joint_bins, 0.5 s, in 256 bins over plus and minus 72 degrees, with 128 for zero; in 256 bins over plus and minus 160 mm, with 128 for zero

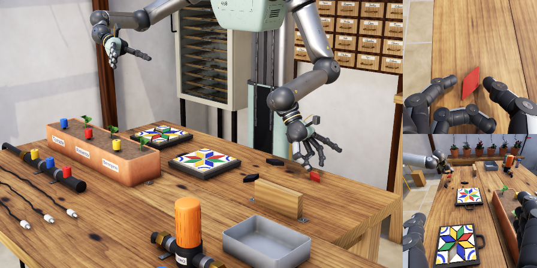R joints 40 50 -35 90 -65 33 119, 553 -141 316, 6 95 -32, 100 -4 7, 126, tips 0 -75 145, 23 74 147, 0 74 147, -23 74 147. L joints -8 28 -3 93 60 -77 121, 395 592 49, 6 61 -79, 99 -12 -2, 36, tips 0 28 145, 23 -103 128, 0 -26 146, -23 22 98. Torso joints 861. Base. Camera 1636 1421 646, -64 -70 -32, -73 68 -2

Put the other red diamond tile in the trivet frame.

128 128 128 128 128 128 128 255 128 128 128 128 128 128 128 128 128 128 128 128 128 128 128 127 128 128 128 73 128 128 128 128 128 128 128 128 128 128 128 128 128 128 128 128
